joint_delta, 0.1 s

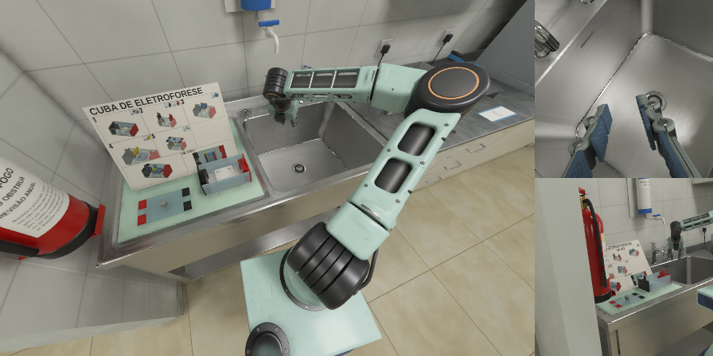R joints 61 62 87 114 79 -77 94, 591 -121 104, 46 -35 -82, -60 -80 1, 36. Torso joints 354. Base. Camera -9 118 581, 57 -14 -81, -24 -97 0

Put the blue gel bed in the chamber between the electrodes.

R456526488458488536426500 B500500500
